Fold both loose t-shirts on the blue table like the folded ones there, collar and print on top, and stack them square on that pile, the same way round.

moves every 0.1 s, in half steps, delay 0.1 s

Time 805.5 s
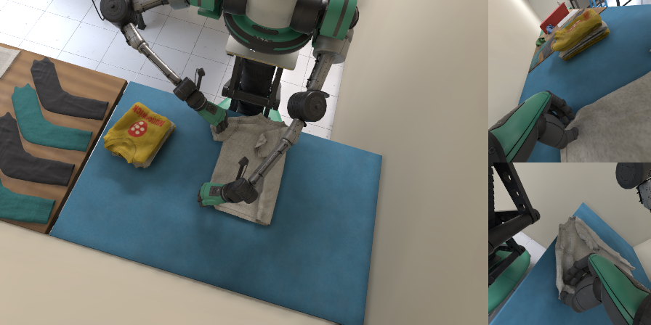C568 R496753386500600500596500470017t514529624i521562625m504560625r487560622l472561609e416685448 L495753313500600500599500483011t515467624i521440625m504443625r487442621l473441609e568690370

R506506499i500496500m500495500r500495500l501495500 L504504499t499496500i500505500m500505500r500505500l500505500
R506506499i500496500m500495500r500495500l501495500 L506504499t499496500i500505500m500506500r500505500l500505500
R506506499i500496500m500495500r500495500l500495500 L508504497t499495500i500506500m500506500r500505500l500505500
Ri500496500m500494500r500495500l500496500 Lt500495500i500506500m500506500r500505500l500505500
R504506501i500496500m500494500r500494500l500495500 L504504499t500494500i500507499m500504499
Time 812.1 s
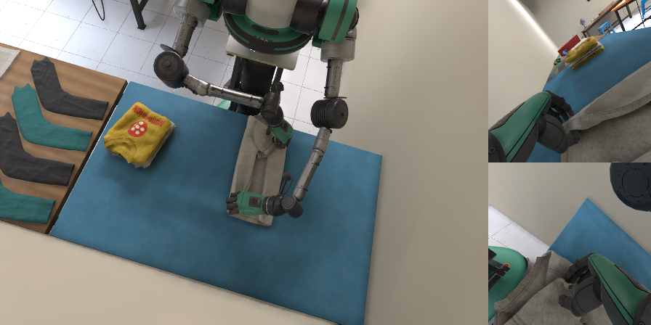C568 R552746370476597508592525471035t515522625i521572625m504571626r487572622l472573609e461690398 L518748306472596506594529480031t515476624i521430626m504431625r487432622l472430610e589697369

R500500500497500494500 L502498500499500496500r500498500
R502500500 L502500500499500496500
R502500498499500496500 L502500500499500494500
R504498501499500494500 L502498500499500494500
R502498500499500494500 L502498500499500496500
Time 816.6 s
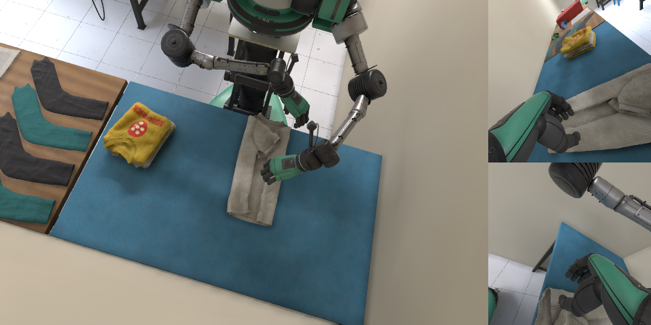C568 R567728386500600500585500448036t516522624i521572626m504572626r487572622l472575609e465690418 L548727331500600500600500505033t515477624i521429625m504430625r487429622l473427609e622691392

B483498498
hold
hold
hold
hold
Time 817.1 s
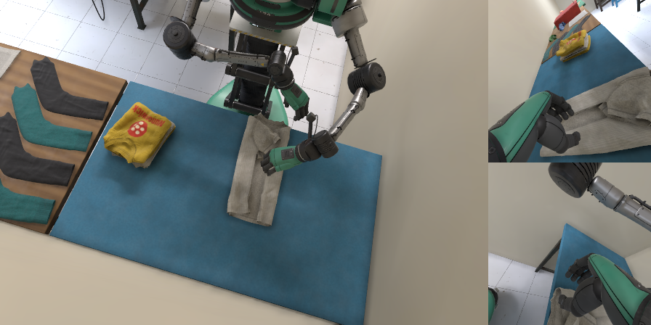C568 R567729390500600501585500447036t516522624i521572626m504572626r487572622l472575609e466690428 L548729336500600501600500505033t515477624i521429625m504430625r487429622l473427609e623692400

hold
hold
hold
hold
hold
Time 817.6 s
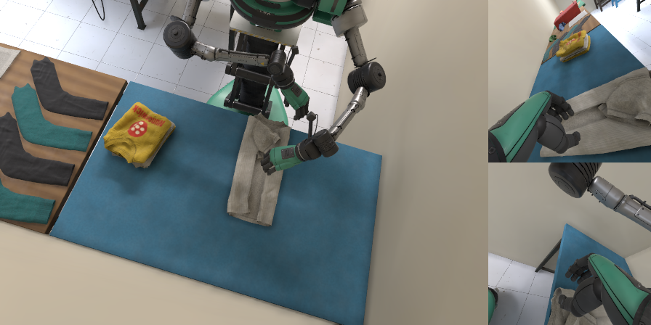C568 R567728391500600500585500447036t516522624i521572626m504572626r487572622l472575609e466690428 L548728337500600500600500505033t515477624i521429625m504430625r487429622l473427609e622691401

R495498503500502500500t499499501i500501500m500501500r500501500l500501500 L505496505500498500500t500501500i500499500m500499500r500499500l500499500
R491496505498504498500t499497501i500503500m500503500r500503500l500503500 L511496508500496502500t500505500i500495500m500495500r500495500l500495500
R487494504498506498500t500497500r500503500 L513496508499494504500
R485494504498508498500 L515496510500492502500i500497500
R484496502496508497500 L517494510498492502500
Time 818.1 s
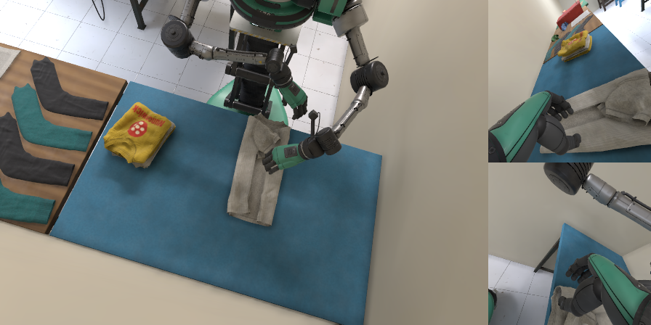C568 R565728392501600500583499444041t515519625i521575626m504575626r487575622l472577609e464691429 L550728338498600500600502508041t515481624i521425625m504425625r487425622l473423609e625692402

R483496504496508497500 L516494512497492504500
R483496504498510498500 L518496513499490504500
R481496503498510498500 L520496513499490504500
R481496503496510497500 L520496513499490504500
R481494503496510497500 L518496515499488504500
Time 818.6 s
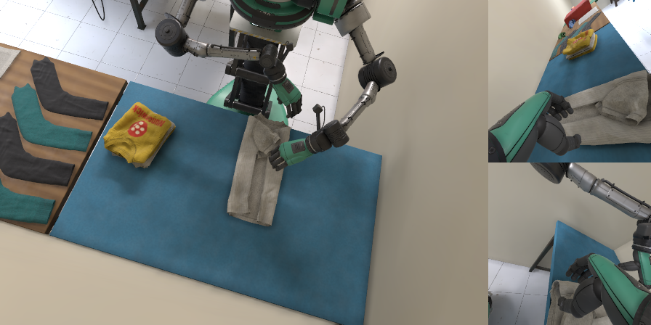C568 R561727392504600496578495438042t515518624i521575626m504575626r487576622l472577609e459692432 L555727341495600498598505517042t515482624i521425625m504425625r487424622l473422609e633692407

R479496503496510497500 L520496517499488504500
R477496503497512495500 L520496517499488504500
R477498503497512495500 L520498519499488504500
R477498503496512497500 L519498521499488504500
R477498503496512497500 L519496521497488504500
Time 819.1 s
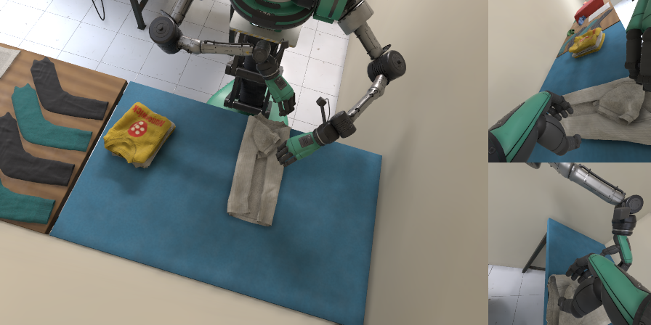C568 R555726393507599492571490430042t515518624i521575626m504575626r487576622l472577609e454693435 L560726346492600497596509528042t515482624i521425625m504425625r487424622l473422609e642691413

R477498503497512495500 L517498521497486506500
R477500503497514495500 L517500523499486506500
R476500501496514497500 L515500522499486504500
R478500501496512497500 L515498522499486504500
R478500501497514495500 L513498524499488506500
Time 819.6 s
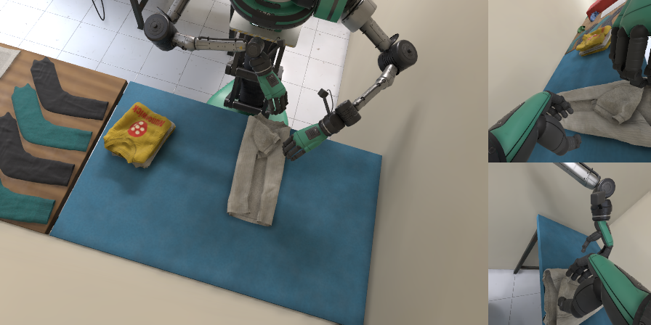C568 R549725393509599488561485422042t515518624i521575626m504575626r487576622l472577609e449695440 L565725351488599494590514540042t515482624i521425625m504425625r487424622l473422609e651687421

R478500501497514495500e482502516 L511500526499488506500
R478500499494512497500 L509500525497488506500
R480502499494510497500 L509502525497488506500
R480506499494510497500 L508504527497490506500
R480508499494512497500 L506506527495492505500
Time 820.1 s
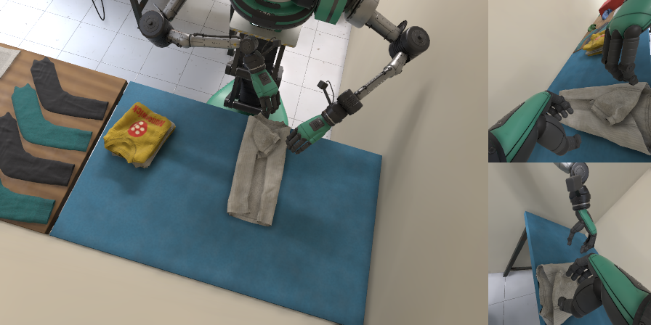C568 R543726393511598482550479416042t515518624i521575626m504575626r487576622l472577609e443697445 L568726359483598489584520551042t515482624i521425625m504425625r487424622l473422609e660678431

R478510497494512497500 L506508527495492505500
R480512497494510497500 L506512527495492505500
R480514497492510497500 L504514527497492506500
R482514497492510497500 L504514527497492506500
R482514496494510497500 L505516525495492505500
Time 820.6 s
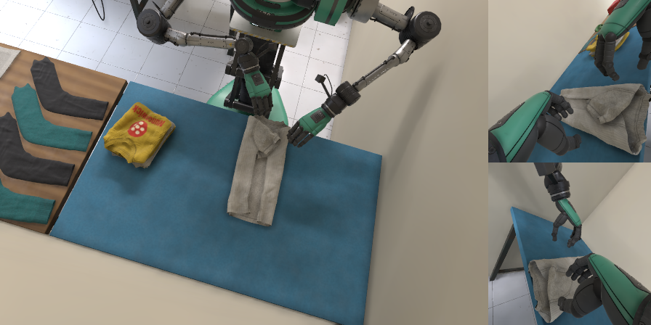C568 R538729392511596475542473413042t515518624i521575626m504575626r487576622l472577609e441700450 L569729365479597485579526555042t515482624i521425625m504425625r487424622l473422609e663670435

R484516496494510497500 L503516525495494505500
R484516496494510499500 L503518525497494506500
R484516496494508499500 L503518523497494506500
R485516494496508497500 L501516522497494504500
R487516494496508497500 L499516522497494504500
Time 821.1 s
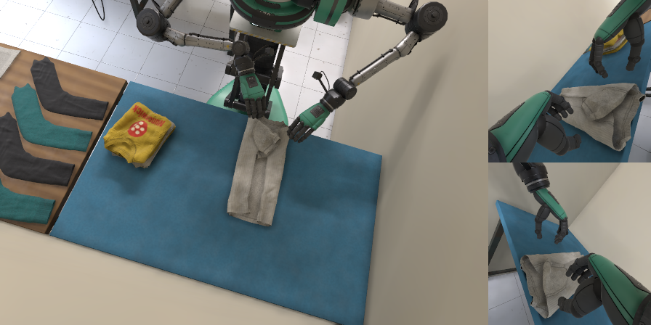C568 R534733391511594469534467412042t515518624i521575626m504575626r487576622l472577609e439703455 L570733371475595480574532559042t515482624i521425625m504425625r487424622l473422609e664664439

R487514494496508497500 L499516520497494504500
R488514496496506497500 L499514520497494504500
R490512497496506497500 L499514518497494504500
R492512497496506499500 L500512516497496504500
R492510497496506499500e497500504 L498510514497498504500
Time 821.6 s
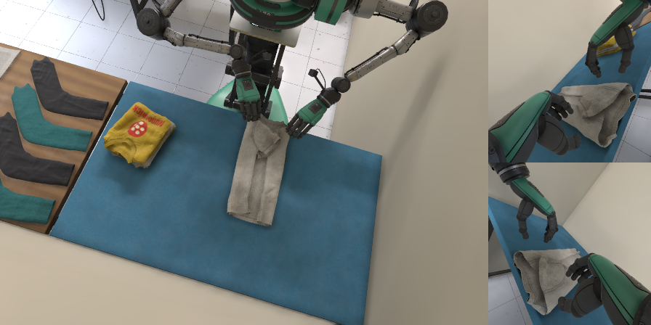C568 R530737389511593465528464411042t515518624i521575626m504575626r487576622l472577609e438705459 L569737376473593476570536562042t515482624i521425625m504425625r487424622l473422609e665663441

R494506497e498498502 L499506508
L499502504
hold
hold
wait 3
Le503510505
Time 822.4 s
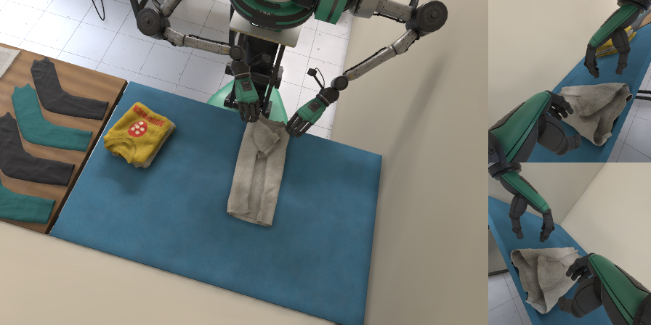C568 R530738389510593464526462411042t515518624i521575626m504575626r487576622l472577609e438706459 L569738378472593475569538562042t515482624i521425625m504425625r487424622l473422609e665664441

L500498500500498500500
Re500502500 L500498500e503510506
Re499498504 Le503510506
hold
hold
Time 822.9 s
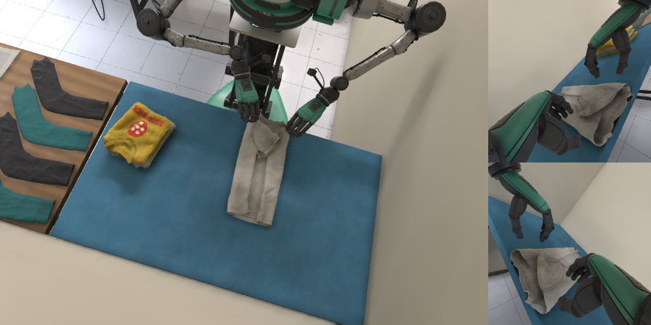C568 R529738389511593464526462411042t515518624i521575626m504575626r487576622l472577609e438706459 L569738378472593475568538563042t515482624i521425625m504425625r487424622l473422609e666666443

Re500500502 Le501510506
hold
Re502500500 Le501512506
hold
Le499510506
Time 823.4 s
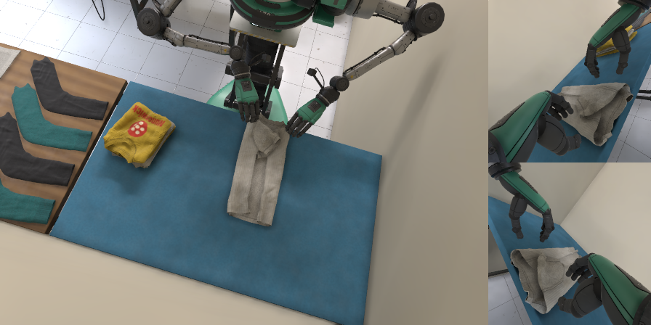C568 R530738389510593464526462411042t515518624i521575626m504575626r487576622l472577609e438706460 L569738378472593475569537562042t515482624i521425625m504425625r487424622l473422609e666668444

Re499496496
Re500494498 Le501514508
L498498500
Le501516510
Le500520512
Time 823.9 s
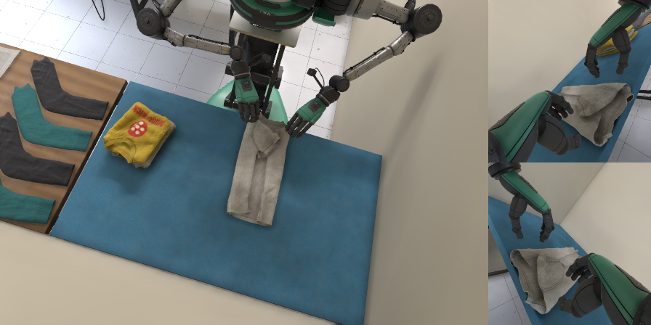C568 R530738389510593464526462411042t515518624i521575626m504575626r487576622l472577609e438706459 L569738378473593475569537562042t515482624i521425625m504425625r487424622l473422609e666670446

hold
hold
hold
R503500505t500496500i500504500m500504500r500504500l500505500 L497500506500502502500t500505500i500496500m500496500r500495500l500495500
R505502507498498500500t500491500i500509500m500509500r500509500l501509500 L497500510t500509500i500491500m500491500r500491500l500491500
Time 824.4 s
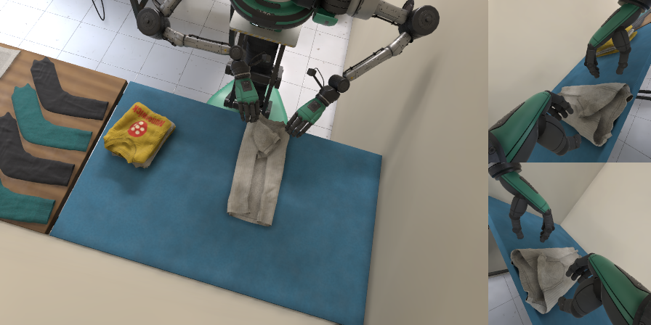C568 R530738389510593464526462411042t515518624i521575626m504575626r487576622l472578609e438706459 L569738378473593475569537562042t515482624i521425625m504424625r487424622l473422609e666673447

R507506511496496499500 L496504514498502502500
R507510511l500504500 L496506516497502504500
R507512511496498497500l500501500 L496508514497502504500e501500504
R507514511496496497500 L496512512497504504500
R505516509496496499500 L497514510497504504500
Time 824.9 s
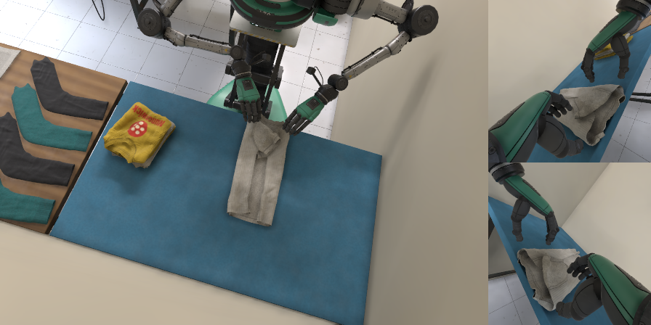C568 R531740392512591461528459413059t515510624i521584626m504584626r487584622l473587609e438707461 L568740381470592474569540560060t515490624i521416625m504416625r487415622l473413609e667674449

R503518506496496499500 L497516508495502503500
R503518505496498497500 L499516506
R502518502496498497500 L499518504498504502500
R500520500 L500520500
R498520498 L500520498
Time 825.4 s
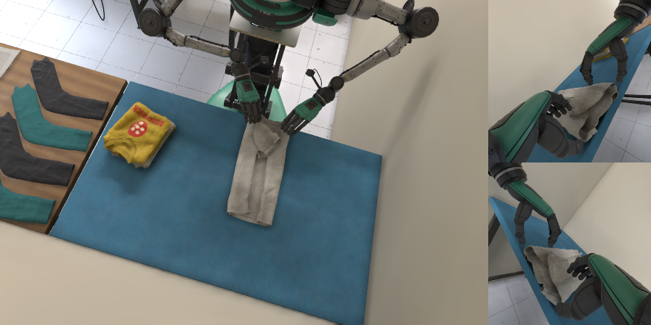C568 R532745393515590459530456415060t515509624i521584626m504584626r487584622l473587609e438709464 L567744383466590472570544557060t515490624i521416625m504416625r487415622l473413609e666673447

R499518496 L498518498
R501514496 L498516498
R500508498
L500502500
R500500502
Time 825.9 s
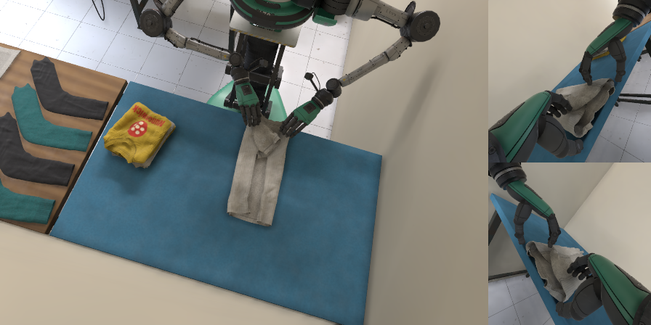C568 R532749392515590459530456415060t515509624i521584626m504584626r487584622l473587609e438711466 L567748382466590472570544557060t515490624i521416625m504416625r487415622l473413609e665671442

hold
hold
hold
R500500498t500503500i500498500m500497500r500497500l500497500 L498500498t500496500i500503500m500503500r500503500l500502500
R501502496t500506500i500496500m500495500r500495500l500495500 L498502498t500494500i500505500m500505500r500505500l500504500
R501502496i500495500m500495500r500495500l500495500 L498502498i500505500m500505500r500505500l500504500
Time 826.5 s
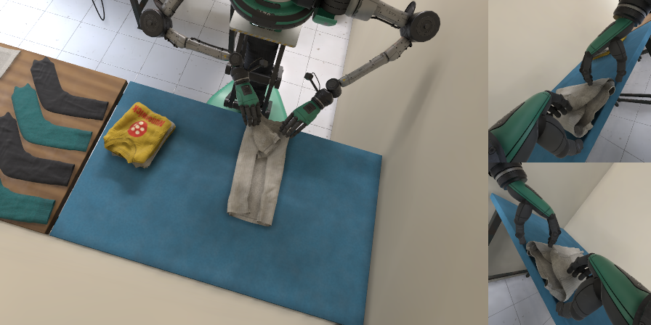C568 R532750392515590459530456415055t515512624i521582626m504582626r487582622l473583609e439711465 L567748382466590472570544557054t515487624i521418625m504418625r487418622l473416610e665671441

R501502496t500505500i500495500m500494500r500495500l500495500e501496492 L496502497t500495500i500505500m500505500r500505500l500504500
R503502496t500504500i500495500m500494500r500495500l500495500 L496504497t500496500i500505500m500505500r500505500l500504500
R503504496t500504500i500495500m500494500r500495500l500495500 L498504498t500496500i500505500m500505500r500505500
R501504496t500504500i500494500m500494500r500495500l500495500 L498502498t500496500i500505500m500505500r500505500l500503500
Rt500504500i500494500m500494500r500495500l500495500 L496502497t500496500i500505500m500505500r500505500l500504500
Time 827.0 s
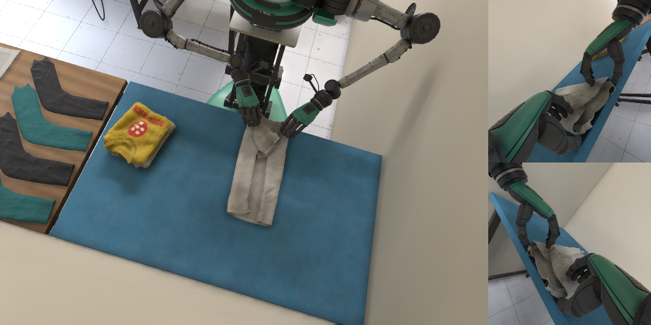C568 R533750391515590459530456415040t515519624i521574626m504573626r487574622l473576609e439711464 L566749381466590472570544557040t515481624i521426625m504426625r487426622l473421609e664671438

R501502496t500504500i500494500m500494500r500495500l500495500 L496502497t500496500i500505500m500505500r500505500
R501504496t500504500i500494500m500494500r500495500l500495500 L498502498t500496500i500505500m500505500r500505500l500504500
R501502496t500504500i500494500m500494500r500495500l500495500 L498504498t500496500i500505500m500505500r500505500l500504500
R503502496t499504500i500494500m500494500r500495500l500495500 L496504497t500496500i500505500m500505500r500505500l500504500
R503504496t499504500i500494500m500494500r500495500l500495500 L496502497t500495500i500505500m500505500r500505500l500504500e497502495
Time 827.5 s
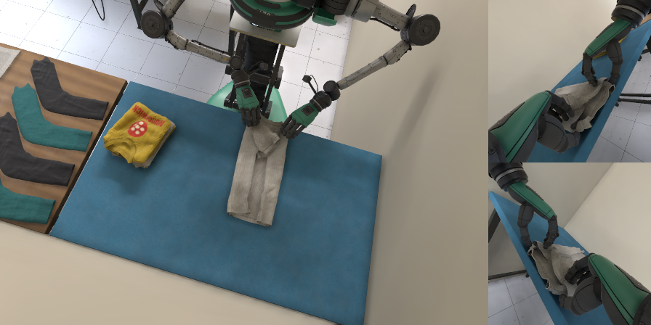C568 R533751390515590459530456415026t516524624i521565626m504564626r487567622l472568609e439711464 L566750381466590472570544557028t515476625i521433625m504433625r487433622l473427610e663670436

R501504496t500505500i500494500m500494500r500495500l500495500 L498502498t500495500i500505500m500505500r500505500l500505500e498504500
R501504496t500505500i500494500m500494499r500495500l500495500 L498504498t500495500i500505500m500506500r500505500l500505500e496504497
Rt500504500i500494499m500493499r500495500l500495500 L497502495t500495500i500506500m500506500r500505500l500505500e497500495
R503504496t500504500i500493499m500494499r500494500l500495500 L496502497t500495500i500506500m500506500r500505500l500506500e499502496
R501504496t500505500i500494500m500495500r500494500l500495500 L496502497t499495500i500506500m500506500r500505500l500506500e499500496
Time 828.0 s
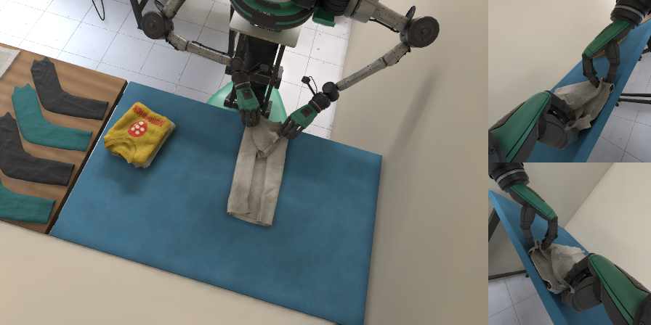C568 R533752389515590459530456415009t515531624i521556625m504555625r487559622l472560609e440711463 L565751380466590472570544557012t516469625i521441626m504442626r487441622l472434610e663671435

R501504496t500505500m500495500r500494500l500495500 L496504497t499495500i500506500m500506500r500505500l500506500e497504495
R501504496t500504500i500495499m500495500r500494500l500495500 Lt499494499i500506499m500506499r500505500l500506500
Rt500505500i500494498m500494499r500494500l500495500 Lt500494500i500507499m500507500r500505500l500506500
Rt500505499i500496499m500497499r500494500l500494500 L500500498t500494499i500507498m500507499r500506500l500506500
Rt501515495i499491497m501494497 Lt501493498i499505498m501504498r500505500l501508500
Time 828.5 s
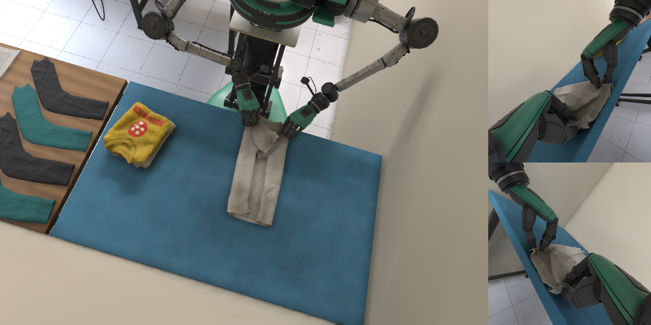C568 R533752388515590459530456415002t515534625i522552626m504551627r487550622l472552609e440711463 L564751380466590472570544557002t515465625i522447626m503448627r487449622l472444610e662671434

Rt502524491i498486495m501491495 Lt501482494i498511496m501507496
Rt502526490i498485494l501499500 Lt502474490i498515494m501509495
Lt503473489i498516493
Rt502527489m501490495
Ri496486494
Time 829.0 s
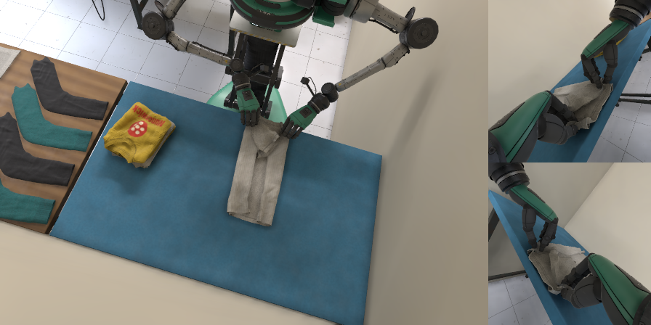C568 R533752388515590459530456415001t516534625i524550626m504551627r487547622l473549609e440711463 L564751380466590472570544557000t514463625i518448626m502450626r487453622l473451610e662671434

hold
hold
hold
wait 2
R496494497 L501492496
R495484495 L501480494
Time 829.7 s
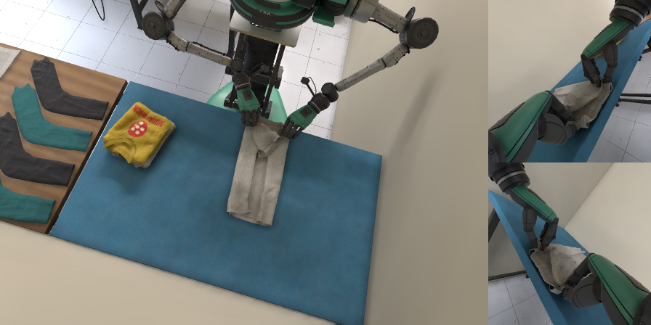C568 R534752388515590459530456415001t514535625i517550625m504551627r487547622l473549609e440711463 L564751380466590472570544557000t513463625i517447626m502450626r487453622l473451610e662671434

R495472493 L499470492t504474490
R495466491 L499466492
R495462491 L502464488
R495462489 L500464488
R494462487e494478483 L500462484
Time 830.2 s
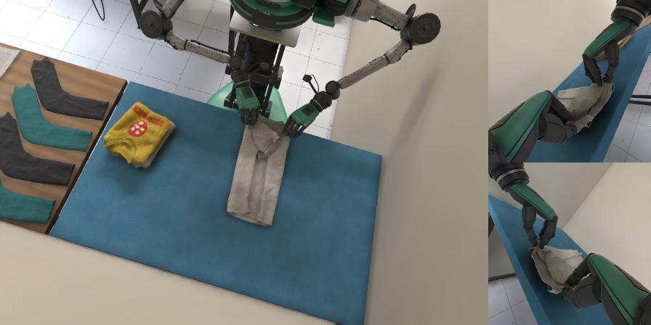C568 R532745386515590459530456415001t514535625i517550625m504551627r487547622l473549609e439709461 L564744377466590472570544557000t513462625i517447626m502450627r487453622l473451610e664670438

R494462485 L499462482
R495462481 L499462480
R495462479502500502500 L497464479502500498500
R495464479504500503500 L497464477505500497500
R493464477506500501500 L495464475505500497500
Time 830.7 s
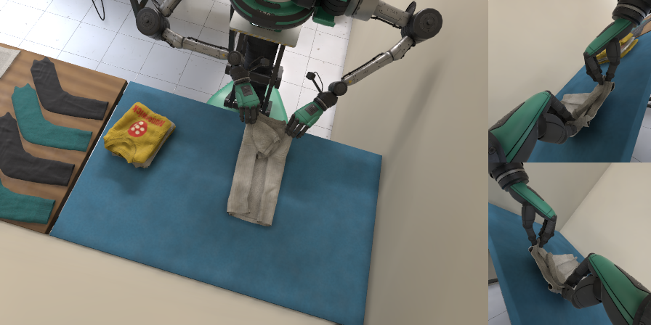C568 R531735382514590459530457415001t514535625i517550625m504551627r487547622l473549609e438704457 L564734372467590473570543557000t513462625i517447626m502449627r487453622l473451610e664669439

R494466473506500501500 L496466473503500496500
R494468473504500503500 L494468471503500496500
R494472473504500503500 L494470473503500496500
R492474473504500501500e501472480 L494474473503500496500
R494474471504500501500e501474480 L494476473503500496500
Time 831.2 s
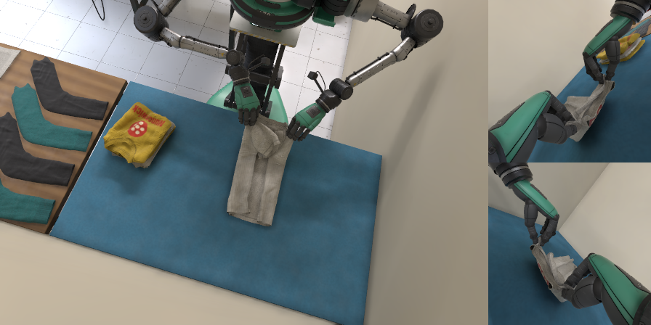C568 R529727375513592463530461413001t514534625i517550625m504551627r487547622l473549609e438698451 L562726365470592476571539558000t513462625i517447626m502450627r487453622l473451610e663668435

R494478471504500503500 L492478473503500496500
R493482475504500503500 L494482473
R493484477 L495484475502500498500
R495486479502500500500 L495486479
R496490483 L496488483500498498500
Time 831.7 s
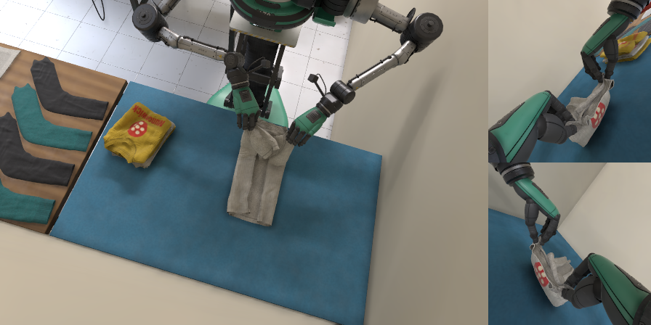C568 R527721367511594466531465412001t514534625i517550625m504551627r487547622l473549609e439693447 L561721358473594478573535559000t513462625i517447626m502450627r487453622l473451610e660667430

R497494490 L497494492
hold
hold
hold
hold
hold
